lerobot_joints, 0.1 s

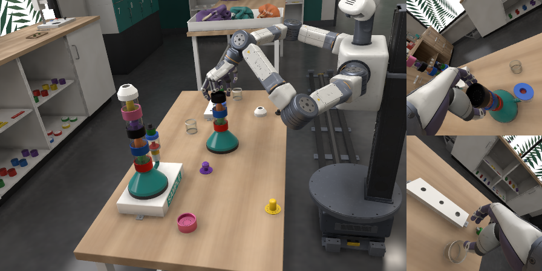R joints 103 18 -95 80 -108 69 -125, 661 0 105, 0 0 -100, 98 20 0, 52, tips 15 13 124, 24 80 126, 7 80 126, -10 40 66, -22 39 59. L joints 87 64 -48 97 59 -107 47, 545 449 230, 0 0 -100, -86 -51 0, 62, tips 15 -8 125, 24 -85 125, 6 -85 126, -10 -40 64, -22 -39 57. Torso joints 435. Camera 95 1601 756, 37 -79 -49, -93 -37 -10
{"right_j1.pos": 102.9, "right_j2.pos": 17.5, "right_j3.pos": -94.7, "right_j4.pos": 79.6, "right_j5.pos": -107.5, "right_j6.pos": 68.5, "right_j7.pos": -124.6, "right_grip.pos": 54, "right_thumb_x.pos": 15.2, "right_thumb_y.pos": 13.4, "right_thumb_z.pos": 124.3, "right_index_x.pos": 23.9, "right_index_y.pos": 80.1, "right_index_z.pos": 125.5, "right_middle_x.pos": 6.5, "right_middle_y.pos": 80.3, "right_middle_z.pos": 125.6, "right_ring_x.pos": -9.7, "right_ring_y.pos": 40.2, "right_ring_z.pos": 65.6, "right_little_x.pos": -21.5, "right_little_y.pos": 39.2, "right_little_z.pos": 59.4, "left_j1.pos": 86.8, "left_j2.pos": 64.5, "left_j3.pos": -47.5, "left_j4.pos": 96.7, "left_j5.pos": 59.2, "left_j6.pos": -107.5, "left_j7.pos": 46.8, "left_grip.pos": 65, "left_thumb_x.pos": 14.8, "left_thumb_y.pos": -8.1, "left_thumb_z.pos": 124.6, "left_index_x.pos": 24.1, "left_index_y.pos": -85.1, "left_index_z.pos": 125.4, "left_middle_x.pos": 6.1, "left_middle_y.pos": -85.3, "left_middle_z.pos": 125.5, "left_ring_x.pos": -10.0, "left_ring_y.pos": -40.5, "left_ring_z.pos": 63.7, "left_little_x.pos": -21.6, "left_little_y.pos": -39.1, "left_little_z.pos": 57.3, "t1.pos": 435.2}

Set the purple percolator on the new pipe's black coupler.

{"right_j1.pos": 102.9, "right_j2.pos": 17.5, "right_j3.pos": -94.7, "right_j4.pos": 79.6, "right_j5.pos": -107.5, "right_j6.pos": 68.5, "right_j7.pos": -124.6, "right_grip.pos": 54, "right_thumb_x.pos": 15.1, "right_thumb_y.pos": 13.7, "right_thumb_z.pos": 124.3, "right_index_x.pos": 23.9, "right_index_y.pos": 80.7, "right_index_z.pos": 125.4, "right_middle_x.pos": 6.6, "right_middle_y.pos": 80.1, "right_middle_z.pos": 125.6, "right_ring_x.pos": -9.7, "right_ring_y.pos": 40.3, "right_ring_z.pos": 65.1, "right_little_x.pos": -21.4, "right_little_y.pos": 38.8, "right_little_z.pos": 59.5, "left_j1.pos": 87.3, "left_j2.pos": 64.2, "left_j3.pos": -47.5, "left_j4.pos": 96.4, "left_j5.pos": 59.2, "left_j6.pos": -107.9, "left_j7.pos": 46.6, "left_grip.pos": 65, "left_thumb_x.pos": 14.7, "left_thumb_y.pos": -8.0, "left_thumb_z.pos": 124.6, "left_index_x.pos": 24.0, "left_index_y.pos": -85.4, "left_index_z.pos": 125.4, "left_middle_x.pos": 6.1, "left_middle_y.pos": -85.1, "left_middle_z.pos": 125.5, "left_ring_x.pos": -10.0, "left_ring_y.pos": -40.5, "left_ring_z.pos": 65.6, "left_little_x.pos": -21.3, "left_little_y.pos": -39.2, "left_little_z.pos": 58.0, "t1.pos": 435.2}
